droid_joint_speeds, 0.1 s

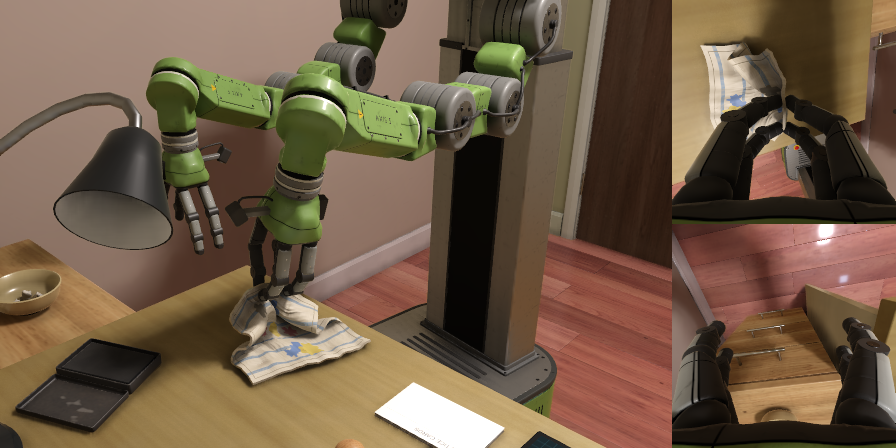R joints -16 40 28 44 122 146 48, 636 -38 765, 0 0 -100, 0 100 0, 126, tips 18 -74 147, 18 74 147, -18 74 147, -18 -74 147. L joints 16 42 42 26 65 -135 123, 675 301 816, 12 -22 -97, -12 -97 21, 0, tips 18 7 148, 18 -8 148, -18 -7 147, -18 6 148. Torso joints 510. Camera 1121 1024 1284, -55 -73 -41, -79 61 0

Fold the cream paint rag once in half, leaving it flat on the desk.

[0.00, 0.00, 0.00, 0.00, 0.00, 0.00, 0.00, 0.00, 0.000, 0.000, 0.000, 0.000, 0.000, 0.000, 0.000, 0.000, 0.000, 0.000, 0.000, 0.000, 0.00, 0.00, -0.01, 0.00, -0.01, 0.01, -0.01, 1.00, 0.000, 0.000, 0.000, 0.000, 0.000, 0.000, 0.000, 0.000, 0.000, 0.000, 0.000, 0.000, 0.000]
